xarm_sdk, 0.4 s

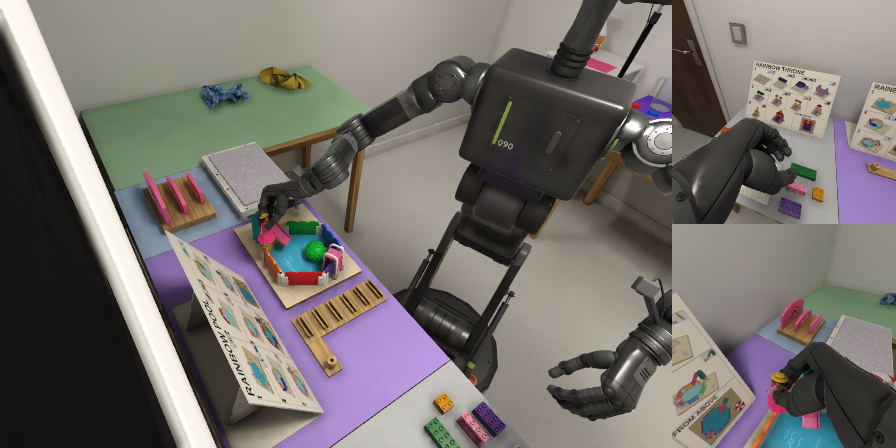R 453 -457 170, 57 -1 -82, -4 -100 -1, 6, tips 15 33 125, 21 54 127, 4 54 125, -12 48 122, -28 50 109. L 488 242 264, 16 -62 -76, -97 -26 0, 18, tips 15 -30 125, 21 -63 125, 4 -63 126, -12 -63 122, -27 -65 109. Base. Camera 965 69 884, -61 -38 -70, -58 81 8
right.set_servo_cartesian([452.9, -457.3, 169.6, -179.1, -34.5, -3.1])
right.set_gripper_position(55)
right.move_thumb(14.6, 33.2, 124.8)
right.move_index(21.2, 54.5, 126.6)
right.move_middle(3.9, 54.5, 124.7)
right.move_ring(-12.3, 47.9, 121.7)
right.move_little(-27.9, 49.9, 108.8)
left.set_servo_cartesian([487.7, 241.6, 264.4, 179.9, -40.1, -75.1])
left.set_gripper_position(156)
left.move_thumb(14.8, -30.2, 125.0)
left.move_index(21.5, -62.9, 125.0)
left.move_middle(4.4, -62.6, 125.6)
left.move_ring(-12.4, -63.5, 121.9)
left.move_little(-27.2, -65.1, 109.3)
base.move(0.0, 0.0, 0.0)

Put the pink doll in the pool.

right.set_servo_cartesian([415.9, -391.2, 123.5, -178.5, -33.2, -6.0])
right.set_gripper_position(0)
right.move_thumb(17.1, 46.4, 120.8)
right.move_index(20.2, 42.5, 122.6)
right.move_middle(4.3, 52.7, 123.9)
right.move_ring(-12.0, 47.7, 121.5)
right.move_little(-27.8, 49.9, 108.9)
left.set_servo_cartesian([487.9, 242.1, 263.6, 179.9, -40.1, -75.1])
left.set_gripper_position(153)
left.move_thumb(14.6, -30.3, 124.9)
left.move_index(21.4, -62.9, 125.0)
left.move_little(-27.2, -64.8, 109.2)
base.move(0.0, -0.1, 0.0)
